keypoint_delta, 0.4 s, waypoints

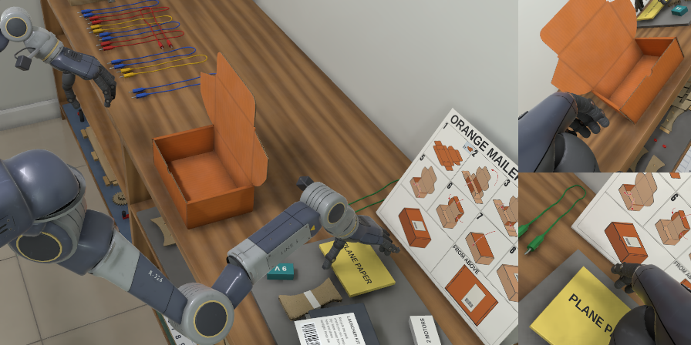R 245 1080 993, 0 100 0, 87 0 49, 96, tips 16 -21 119, 24 127 113, 4 115 124, -13 114 119, -35 117 93. L -349 943 1322, 14 99 0, -99 14 -1, 57, tips 15 -10 124, 21 -83 125, 4 -82 125, -12 -84 122, -27 -85 109. Base. Camera 1925, 3 65 76, 100 -4 0

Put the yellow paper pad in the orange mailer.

R500518500499499502500499500t500500500i500500500m500500500r500500500l500502498 L500500500496501500505500500t500500500i500500500m500500500r500500500l500500500 B500500500
